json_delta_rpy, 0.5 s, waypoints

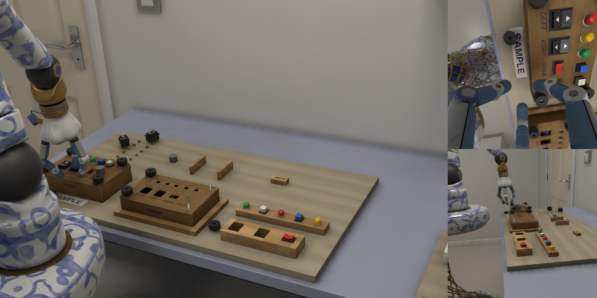R 339 140 111, 9 -1 -100, 81 -58 8, 38, tips 0 -27 146, 24 14 146, -23 13 147. Base. Camera -592 -832 766, 77 46 -44, 48 -87 -7

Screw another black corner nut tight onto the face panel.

{"arm": {"position": {"x": -8.3, "y": 78.3, "z": -26.6}, "rotation": {"roll": -4.2, "pitch": -1.4, "yaw": 35.4}, "thumb": {"thumb_x": 0.0, "thumb_y": 0.8, "thumb_z": 0.0}, "index": {"index_x": 0.1, "index_y": 0.1, "index_z": 0.0}, "middle": {"middle_x": 0.7, "middle_y": -0.1, "middle_z": -0.1}}}
